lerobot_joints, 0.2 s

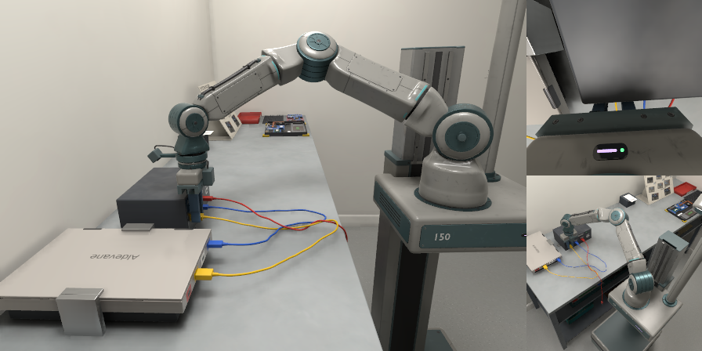R joints -63 -61 -126 79 -50 66 36, 96 -610 46, 1 0 -100, -100 4 -1, 20. Torso joints 532. Base. Camera 841 -433 398, -94 -2 -33, -1 100 -3
{"j1.pos": -63.4, "j2.pos": -60.5, "j3.pos": -125.9, "j4.pos": 79.0, "j5.pos": -50.2, "j6.pos": 65.7, "j7.pos": 36.1, "grip.pos": 18, "t1.pos": 532.4, "forward.pos": 0.0, "left.pos": 0.0, "turn_left.pos": 0.0}

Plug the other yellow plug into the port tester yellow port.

{"j1.pos": -63.5, "j2.pos": -60.6, "j3.pos": -125.9, "j4.pos": 78.8, "j5.pos": -50.0, "j6.pos": 66.1, "j7.pos": 36.0, "grip.pos": 28, "t1.pos": 532.4, "forward.pos": 0.0, "left.pos": 0.0, "turn_left.pos": 0.0}
